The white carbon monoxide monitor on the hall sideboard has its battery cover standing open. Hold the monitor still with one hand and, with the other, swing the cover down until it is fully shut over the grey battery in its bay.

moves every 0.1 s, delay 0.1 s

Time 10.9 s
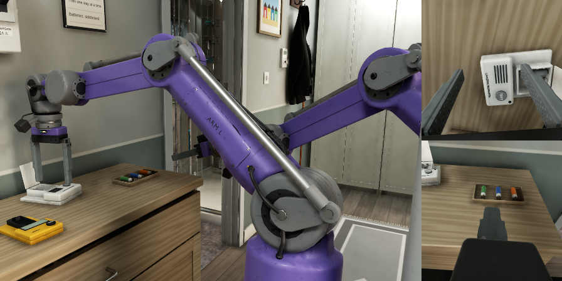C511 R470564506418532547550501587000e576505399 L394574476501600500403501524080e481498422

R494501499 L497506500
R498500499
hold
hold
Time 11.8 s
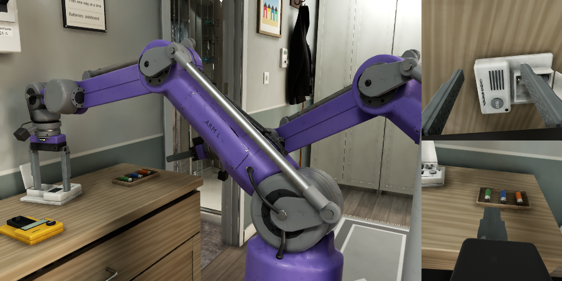C511 R468564506417531546549500587000e575506400 L394580477500600500403500524080e480500423

L500513500
L500508500
L500504500
L500502500
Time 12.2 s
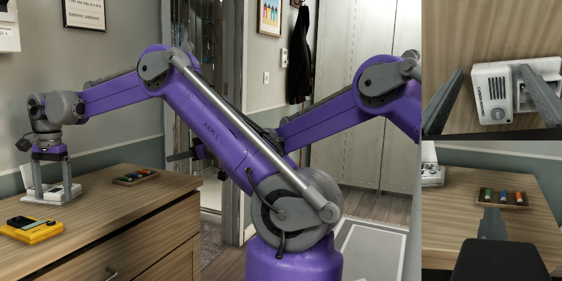C511 R468564506417531546549500587000e575506400 L394585477500600500403500524080e480501424

hold
hold
L500499500500500500460
L500499500500500500460
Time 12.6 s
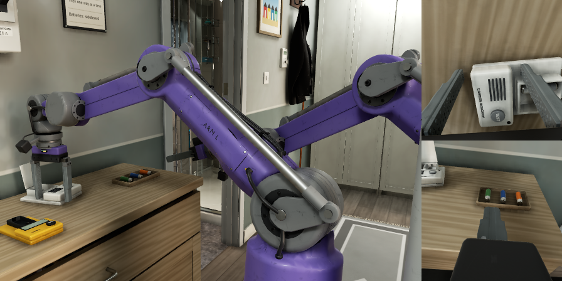C511 R468564506417531546549500587000e575506400 L394585477500600500403500524080e480501424

L500500500500500500460
L500500500500500500460
L500500500500500500460
L500500500500500500490
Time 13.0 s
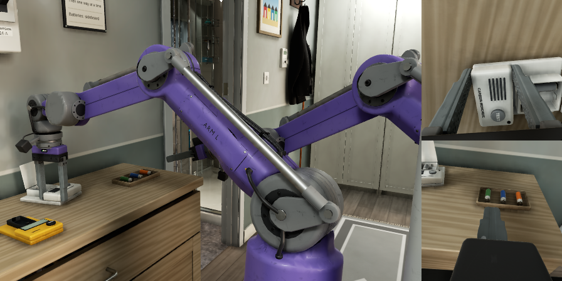C511 R468564506417531546549500587000e575506400 L394585477500600500403500524054e480501424

L500500500500500500490
L500500500500500500490
hold
L500497500
L500494500
L500491500
L500490500
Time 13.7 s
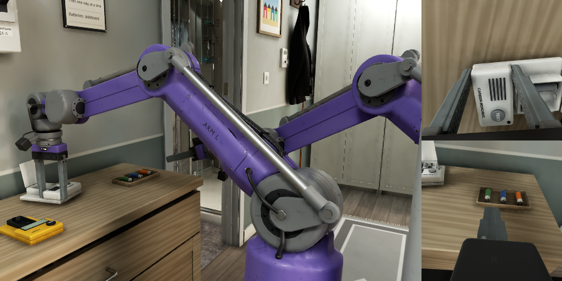C511 R468564506417531546549500587000e575506400 L394583477500600500403500524054e480501423

L500492500
hold
hold
hold
L502497498501504500500
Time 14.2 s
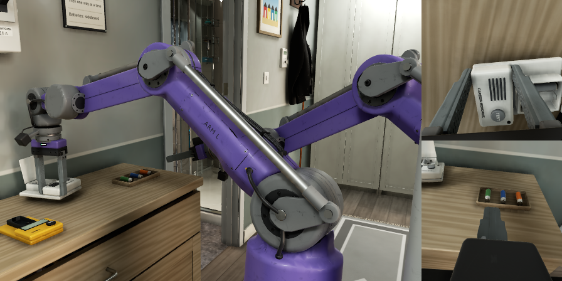C511 R468564506417531546549500587000e575506400 L394581477500600500403500524054e480500423

L504495495501508500500
L509494491500513500500
L513494489500516500500
L515496489500518500500
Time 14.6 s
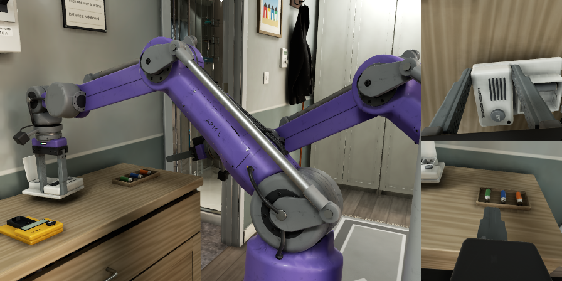C511 R468564506417531546549500587000e575506400 L396580474500600500408500538054e484495421

L515498489500518500500
L514499490500518500500
L514499491500518500500
L515499493500518500500
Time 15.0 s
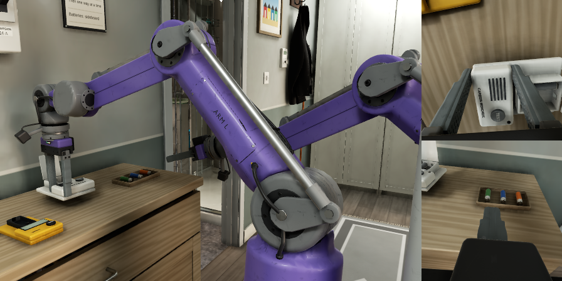C511 R468564506417531546549500587000e575506400 L402579470500600500420500559054e488490419

L516499494500518500500
L516500495500518500500
L515500497500518500500
L515499498500518500500
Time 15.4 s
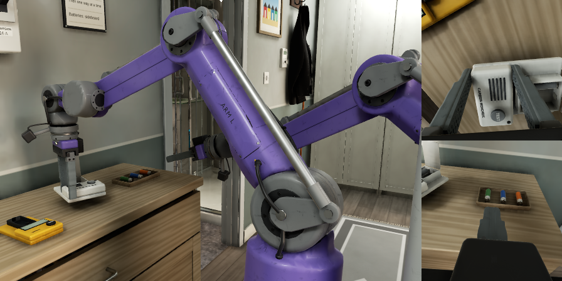C511 R468564506417531546549500587000e575506400 L409579468500600500439500579054e493485417

L516499499500518500500
L517500501500518499500
L517500503500518499500
L517499505501518500500
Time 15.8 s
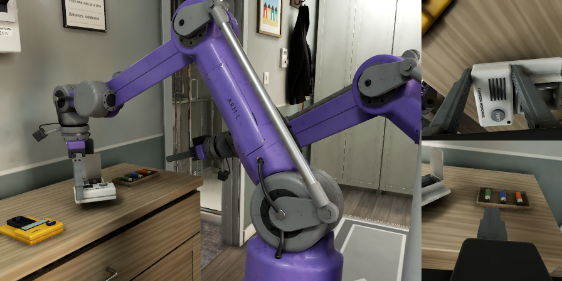C511 R468564506417531546549500587000e575506400 L417579467500600500467500594054e499482416

L517499507501518500500
L518499509500518499500
L518500512500518499500
L517502515500517500500
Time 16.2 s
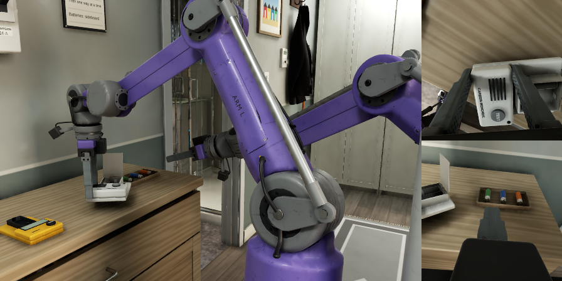C511 R468564506417531546549500587000e575506400 L425579471500600500494500600054e503480416

L516503517501518500500
L515505520501518500500
L514508521500517500500
L510509517500513500500
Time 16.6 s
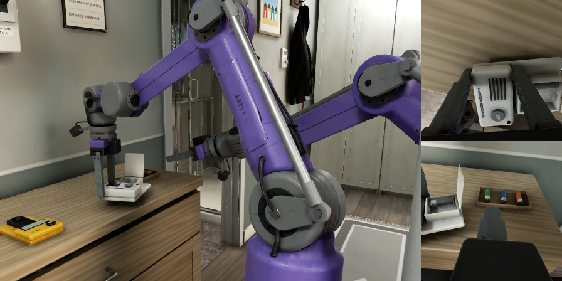C511 R468564506417531546549500587000e575506400 L431581479500600500522500598054e505481419

L506508511500509499500
R500500500 L503507505
L501505501
L500503500
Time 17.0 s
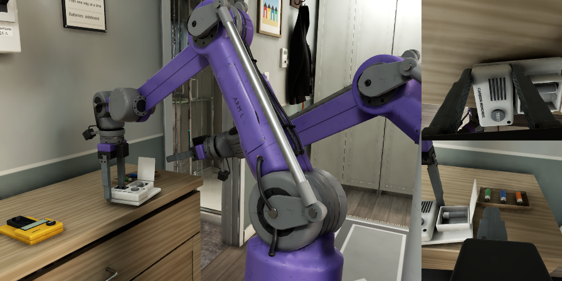C511 R468564506417531546549500587000e575506400 L434585483500600500532500595054e504482422

L500502500
hold
L500501500500500500500
hold
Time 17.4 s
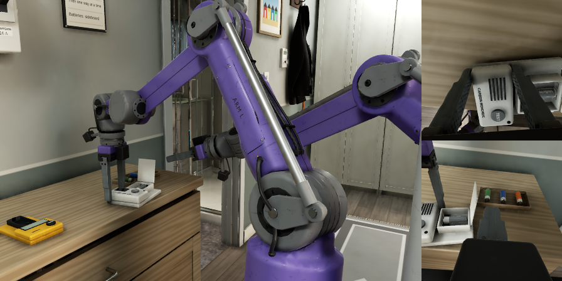C511 R468564506417531546549500587000e575506400 L434585483500600500532500595054e504482422

hold
R491504505
R481509509
R476511509
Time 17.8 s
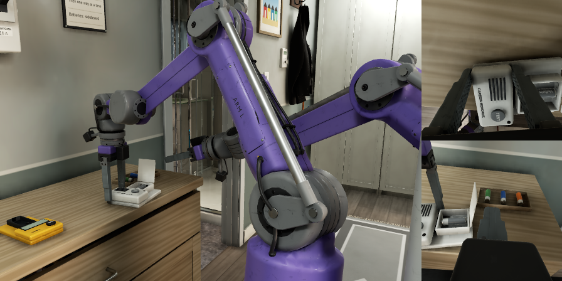C511 R464566508417531546549500587000e573511401 L434585483500600500532500595054e504482422

R477511506
R483505497
R490499489
R494497485
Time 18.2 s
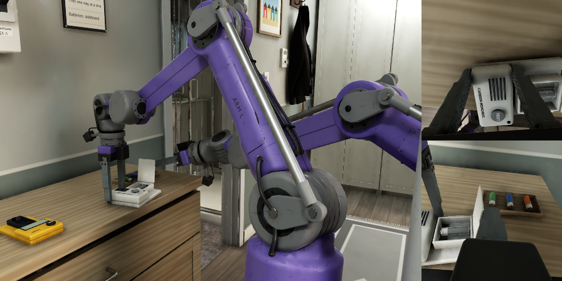C511 R456568507417531546549500587000e568515401 L434585483500600500532500595054e504482422

R494498484
R492500483
R492503483
R492506483
